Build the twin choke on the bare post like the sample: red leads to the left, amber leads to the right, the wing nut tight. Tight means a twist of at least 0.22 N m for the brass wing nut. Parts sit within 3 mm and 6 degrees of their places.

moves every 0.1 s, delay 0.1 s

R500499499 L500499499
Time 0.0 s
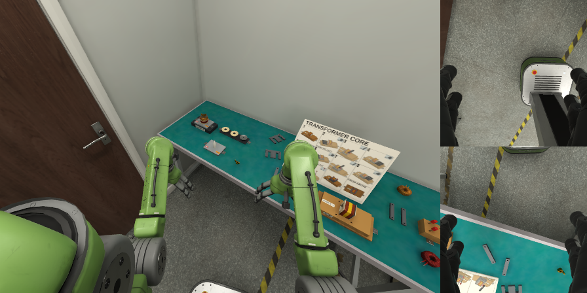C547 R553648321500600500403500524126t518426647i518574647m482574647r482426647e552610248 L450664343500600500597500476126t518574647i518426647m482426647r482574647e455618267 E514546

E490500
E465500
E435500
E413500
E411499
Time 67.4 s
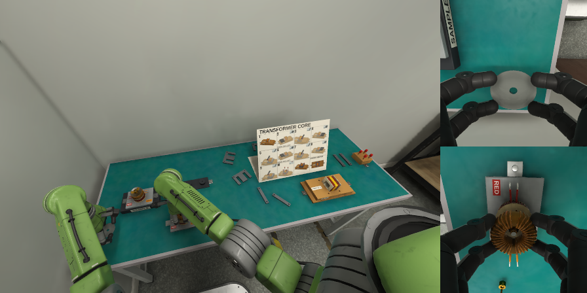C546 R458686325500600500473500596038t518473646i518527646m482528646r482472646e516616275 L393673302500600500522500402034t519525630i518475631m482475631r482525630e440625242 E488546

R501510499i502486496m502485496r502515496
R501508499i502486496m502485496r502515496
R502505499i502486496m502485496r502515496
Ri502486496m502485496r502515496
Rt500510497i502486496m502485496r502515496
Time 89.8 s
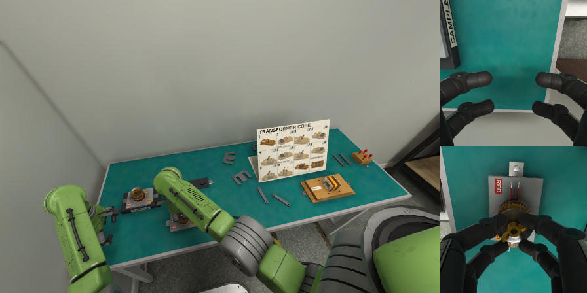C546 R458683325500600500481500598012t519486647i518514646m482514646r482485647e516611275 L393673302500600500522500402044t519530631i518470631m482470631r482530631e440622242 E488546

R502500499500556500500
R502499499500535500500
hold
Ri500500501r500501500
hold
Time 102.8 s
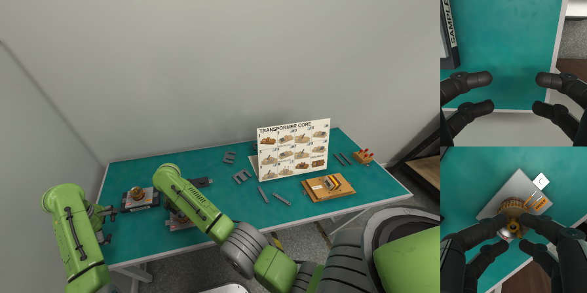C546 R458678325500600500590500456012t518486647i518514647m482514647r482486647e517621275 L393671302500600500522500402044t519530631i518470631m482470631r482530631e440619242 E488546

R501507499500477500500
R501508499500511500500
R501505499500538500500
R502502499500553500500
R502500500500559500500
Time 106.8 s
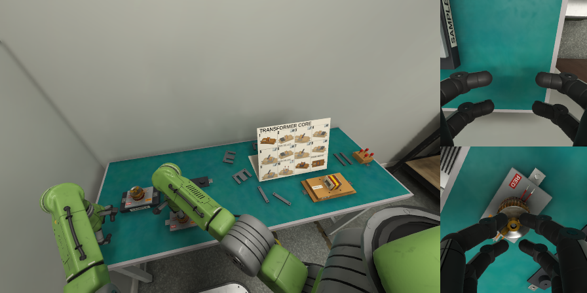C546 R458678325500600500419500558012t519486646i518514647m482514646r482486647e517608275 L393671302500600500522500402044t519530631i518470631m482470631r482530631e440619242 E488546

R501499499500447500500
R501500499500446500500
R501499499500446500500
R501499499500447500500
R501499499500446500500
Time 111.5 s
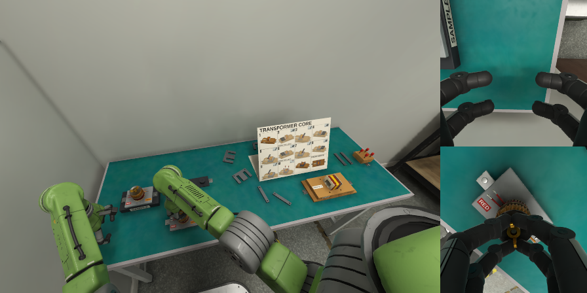C546 R458681325500600500545500590000t518491646i518505646m482509646r482495646e516604276 L393670302500600500522500402044t519530631i518470631m482470631r482530631e440618242 E488546

Re503519498
Re503519498
hold
Rt501526484m500464476
Rt501520489i500476486m500472484r500524486
Rt500507497i500491496m500490496r500509496
Rt500499500i500501500m500501500r500499500
R501498499t500499500i500501500m500501500e501502499
Rt500499500i500502500m500501500r500499500e501503499
R502499499500501500500t500499499i500502499m500501499r500499499
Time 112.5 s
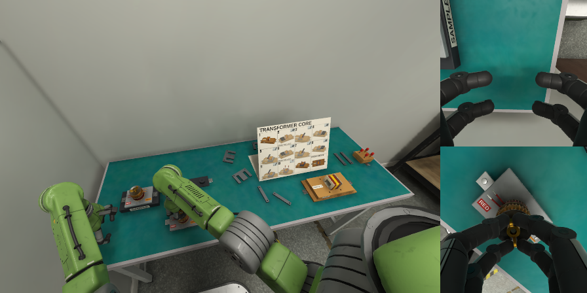C546 R458680325500600500545500589002t518488647i518507647m482511647r482493647e516604276 L393669302500600500522500402044t519530631i518470631m482470631r482530631e440617242 E488546

R502497499t500495499i500507499m500504499r500493499
R502486499t501489499i500513500m500510499r500487499
R505475499t501485500i500517501m500515500r500483501
R517469502i500515501r500485501
R532469505t500495500m500508500
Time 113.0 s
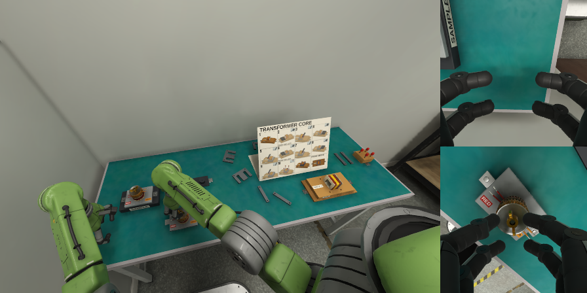C546 R459672325500600500546500589030t518475646i518521647m482523646r482479646e517602275 L393669302500600500522500402044t519530631i518470631m482470631r482530631e440617242 E488546

R544478508t500499500
R550489510
R553497510
R551500510
R543501508
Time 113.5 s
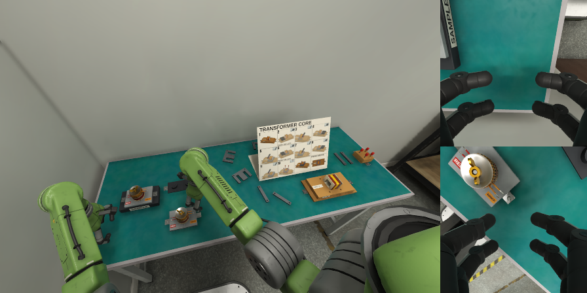C546 R483664330499600500546500589040t518472646i518528647m482528646r482472647e530606270 L393669302500600500522500402044t519530631i518470631m482470631r482530631e440617242 E488546

R533500506
R519500502
hold
R501500499
hold
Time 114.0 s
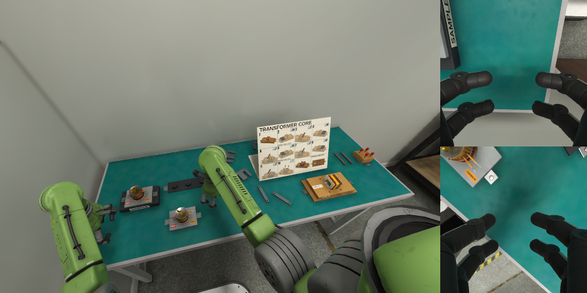C546 R494664333499600500546501589040t518472646i518528647m482528646r482472647e536609268 L393669303500600500522500402044t519530631i518470631m482470631r482530631e440617242 E488546

hold
hold
hold
hold
hold
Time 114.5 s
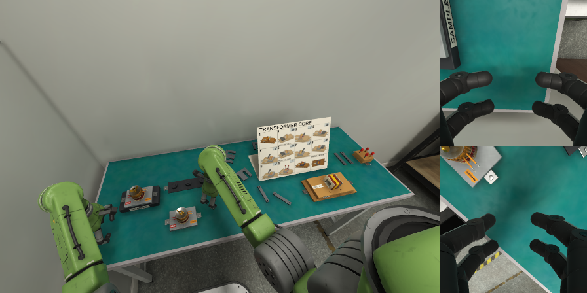C546 R494664333500600500546500589040t518472646i518528647m482528646r482472647e535609268 L393669302500600500522500402044t519530631i518470631m482470631r482530631e440617242 E488546

hold
hold
hold
hold
hold
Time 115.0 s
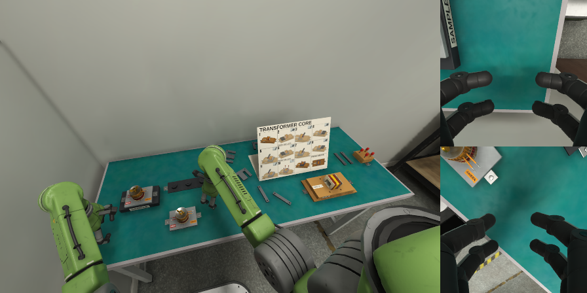C546 R494664333500600500546500589040t518472646i518528647m482528646r482472647e535609268 L393669302500600500522500402044t519530631i518470631m482470631r482530631e440617242 E488546

done
